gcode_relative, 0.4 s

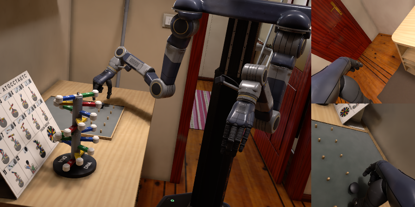R 94 -585 817, 0 0 -100, 87 -50 0, 41, tips 15 9 125, 15 87 125, 6 43 75, -10 40 66, -21 39 59. L 472 125 951, 0 0 -100, -100 0 0, 96, tips 15 12 123, 21 -106 124, 4 -106 125, -13 -107 122, -28 -104 102. Base. Camera 1460 254 1417, -87 -35 -35, -41 90 12

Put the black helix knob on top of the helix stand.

T1 G91 G1 X2.1 Y3.8 Z-28.4 A0.0 B0.0 C0.0 S23.5
T1 M100 (thumb) 0.5 2.7 -0.5
T1 M100 (index) 0.6 -5.7 0.0
T1 M100 (middle) 0.0 0.0 -1.9
